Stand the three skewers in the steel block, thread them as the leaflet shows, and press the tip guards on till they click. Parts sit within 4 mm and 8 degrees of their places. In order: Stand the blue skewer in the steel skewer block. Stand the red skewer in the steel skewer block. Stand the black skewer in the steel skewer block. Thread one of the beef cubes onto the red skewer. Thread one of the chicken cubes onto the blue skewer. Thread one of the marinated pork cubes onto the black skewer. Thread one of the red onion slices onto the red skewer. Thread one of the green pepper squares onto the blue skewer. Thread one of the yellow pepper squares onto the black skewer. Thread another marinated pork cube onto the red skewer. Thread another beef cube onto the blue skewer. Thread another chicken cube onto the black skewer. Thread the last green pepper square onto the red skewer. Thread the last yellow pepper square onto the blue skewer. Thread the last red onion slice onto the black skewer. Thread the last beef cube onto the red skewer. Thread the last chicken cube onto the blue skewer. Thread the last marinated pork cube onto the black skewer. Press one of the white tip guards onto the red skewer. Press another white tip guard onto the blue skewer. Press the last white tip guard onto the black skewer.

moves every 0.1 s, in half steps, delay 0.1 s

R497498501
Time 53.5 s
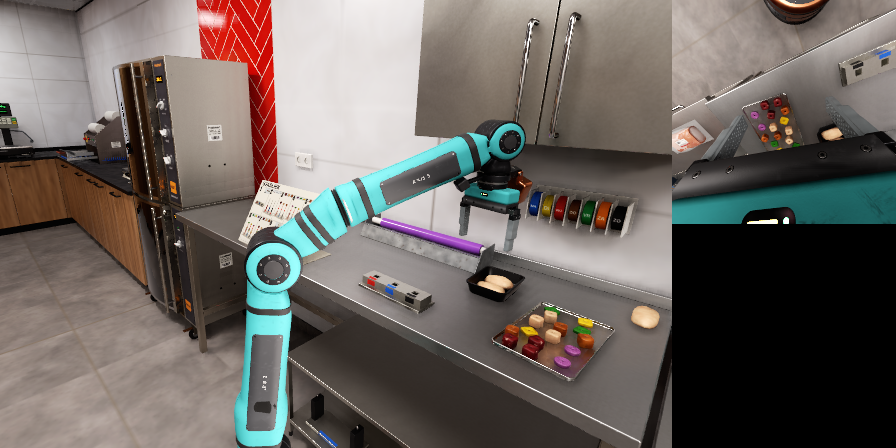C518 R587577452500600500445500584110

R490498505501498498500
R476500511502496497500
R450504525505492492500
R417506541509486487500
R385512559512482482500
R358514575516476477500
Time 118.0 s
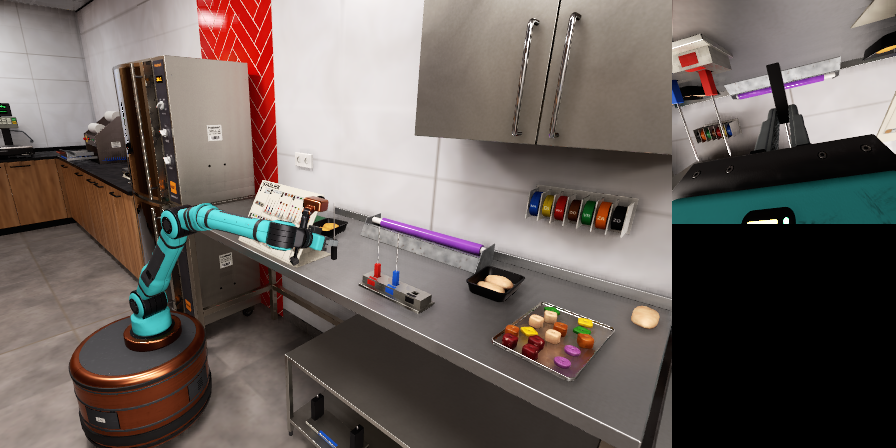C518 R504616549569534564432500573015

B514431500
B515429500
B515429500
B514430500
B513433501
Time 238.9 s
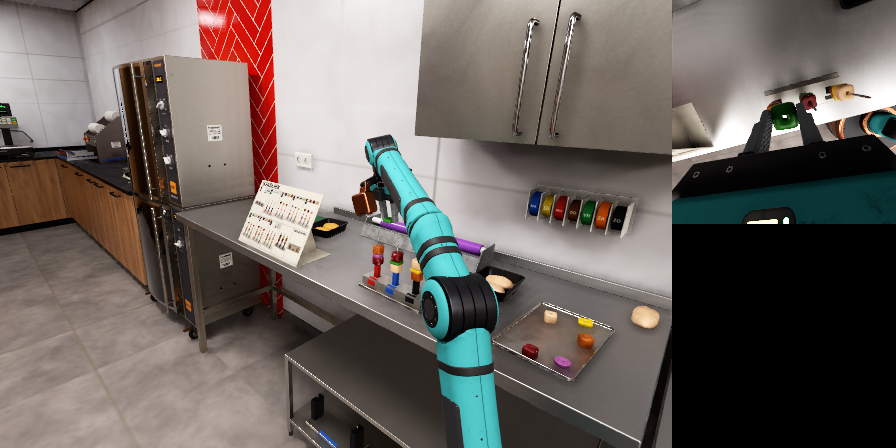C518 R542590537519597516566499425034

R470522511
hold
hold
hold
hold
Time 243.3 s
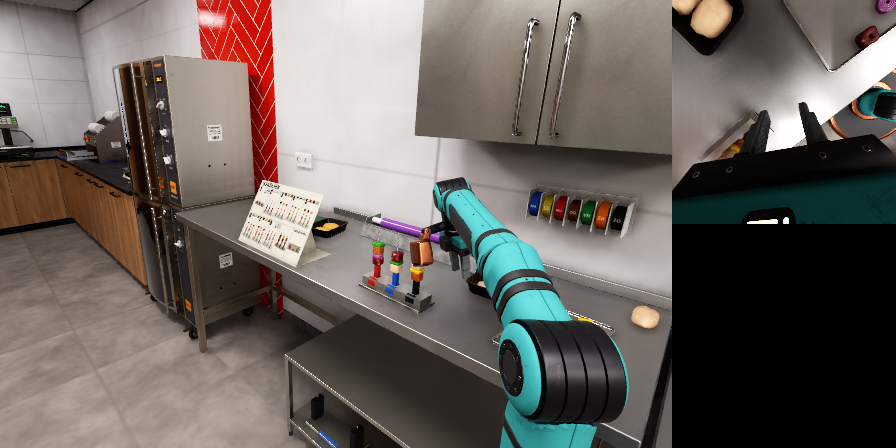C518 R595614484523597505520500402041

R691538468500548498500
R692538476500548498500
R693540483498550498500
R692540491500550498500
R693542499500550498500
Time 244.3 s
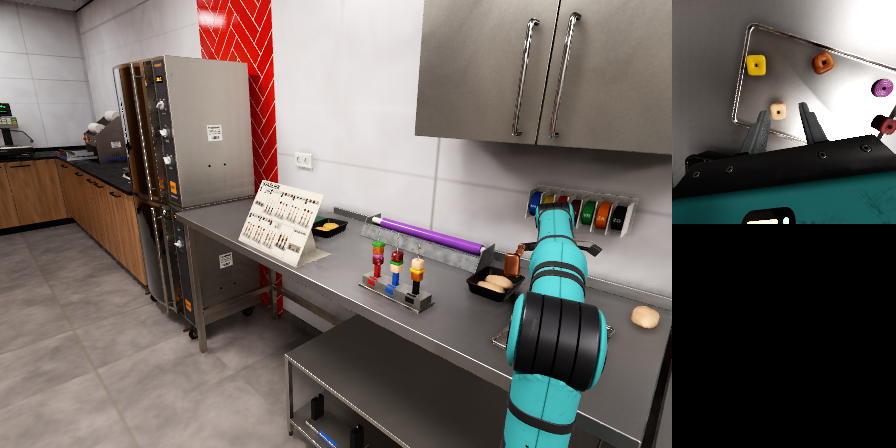C518 R665630480521597490458500409041

R602546505499526498500
R562544501500516497500
R530532500
hold
hold
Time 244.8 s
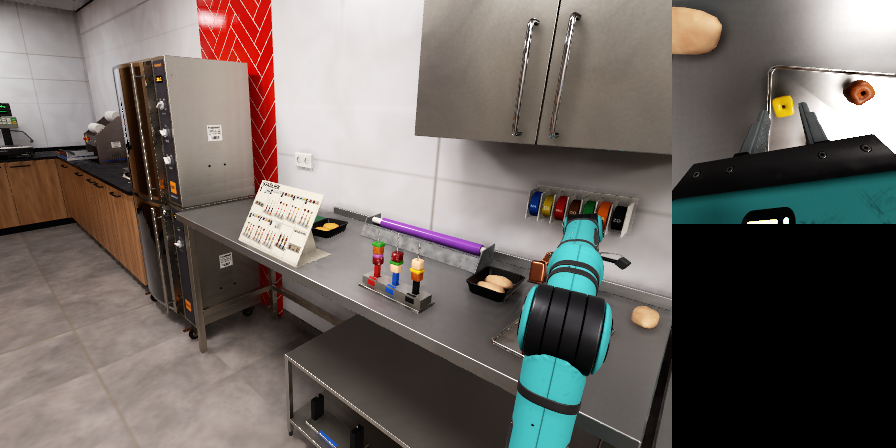C518 R681638480520597487445500417041

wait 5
R499496498
hold
hold
R500506497
R502516496
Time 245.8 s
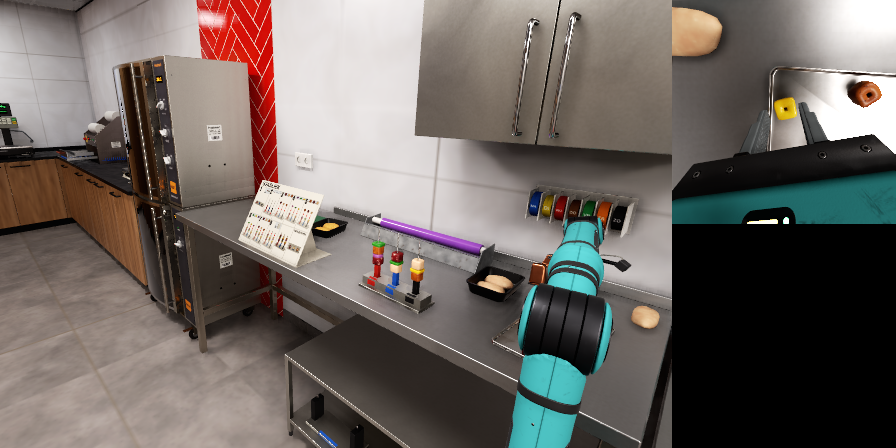C518 R682639481520597487445500417041

R503532497
R503544497
R503542497
R500534497
R499520496
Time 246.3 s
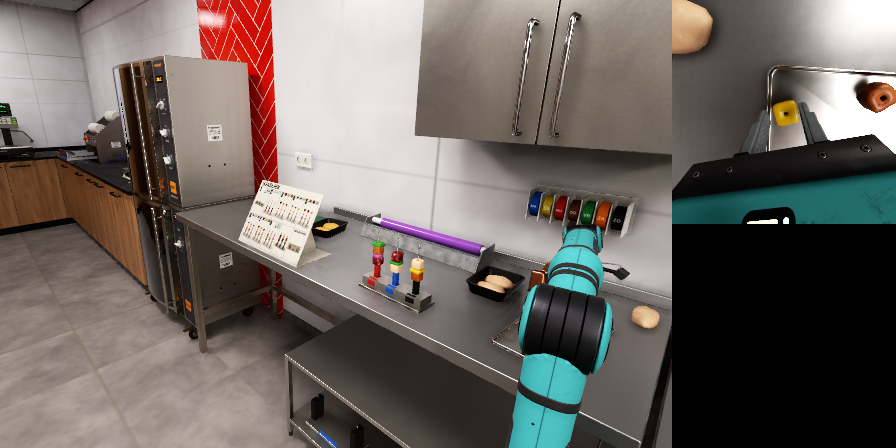C518 R682646481520597487445500417041

hold
R495502491
R493500488
R490498482
R489498480
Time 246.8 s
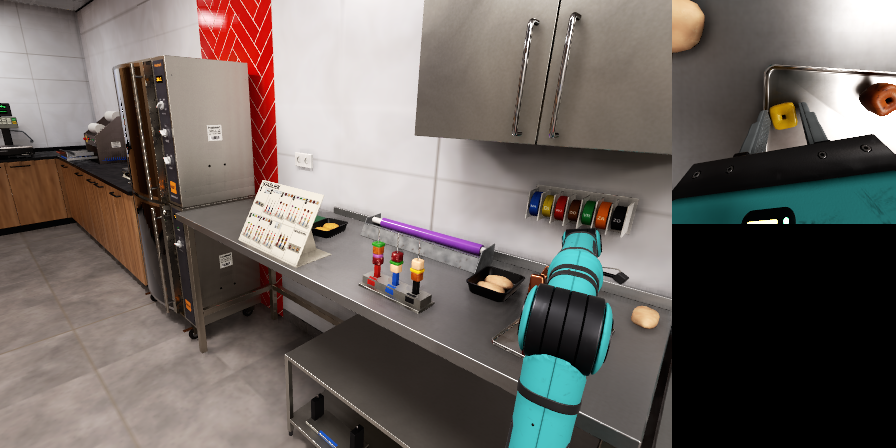C518 R682648480520597487445500417041

hold
R495496491
R497490497
R500480500
R498466501
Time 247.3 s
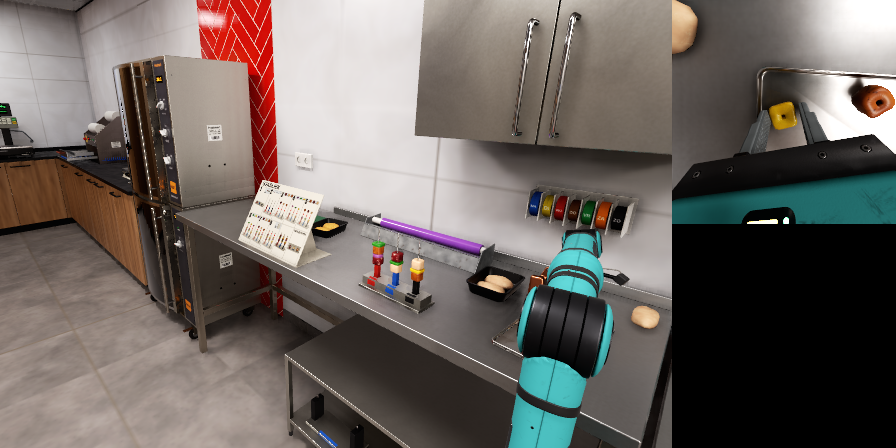C518 R681647478520597487445500417041

R498454504
R497452503
R497458503
R497470500
hold
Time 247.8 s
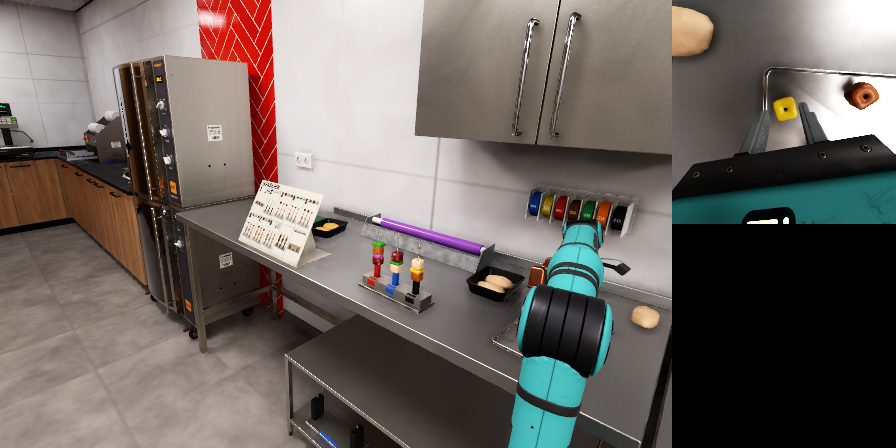C518 R680640479520597487445500417041

hold
hold
hold
R500506497500498500500
R502518496500496500500
R502538496500494500500
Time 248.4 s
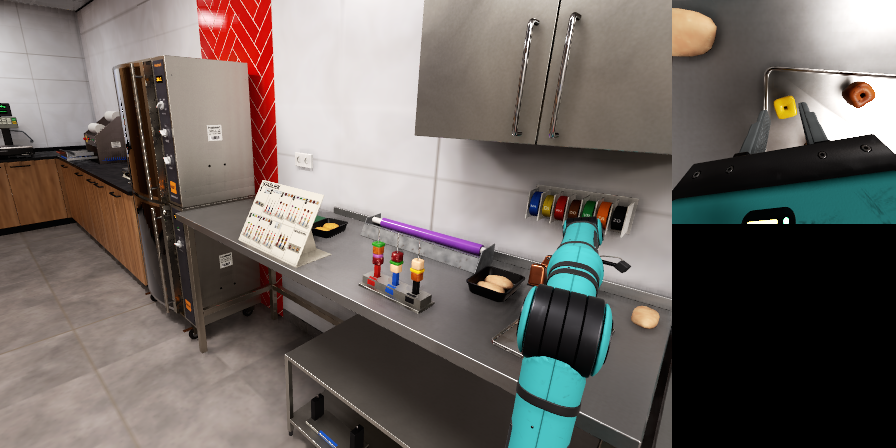C518 R680640479520597487445500416041

R502552496500492500500
R500554497
R500544497
hold
hold
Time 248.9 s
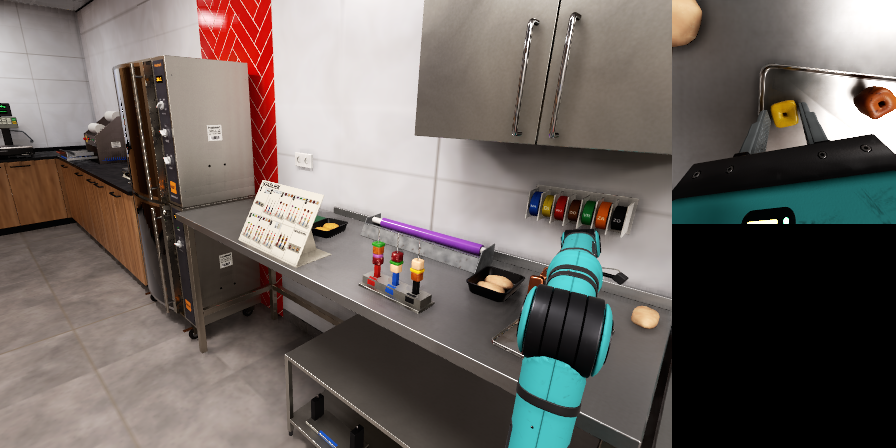C518 R681649479521597487448500414041

hold
R498500497
R498500497500500500489
hold
hold
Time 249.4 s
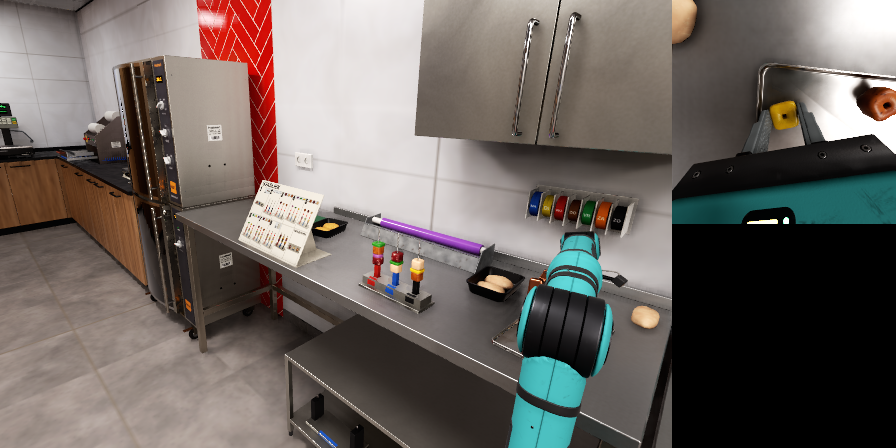C518 R680650479521597487448500414034

hold
hold
R500496497500500500493
R500496497500500500504
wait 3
R499498498
hold
hold
R499482498
R494464499
R480430503500496500500
R459402508500492500500
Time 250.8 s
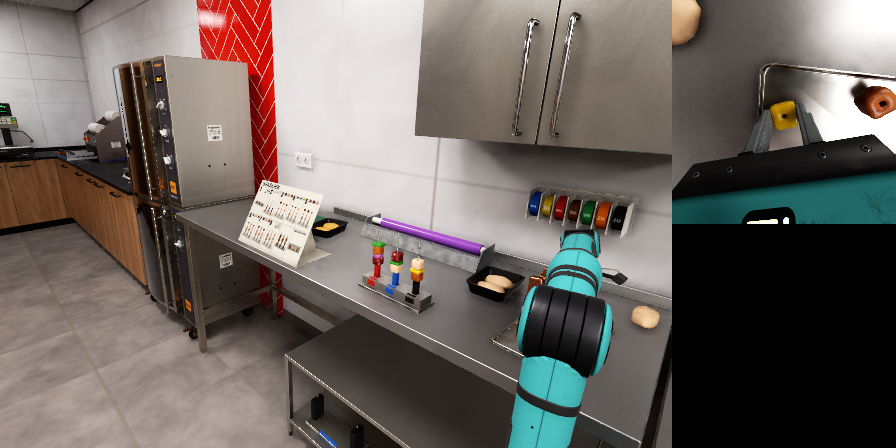C518 R680646479521597487448500414034

R421392521500482500500
R383396533500474500500
R350412544500464500500
R333424551501460502500
R325430554501454502500
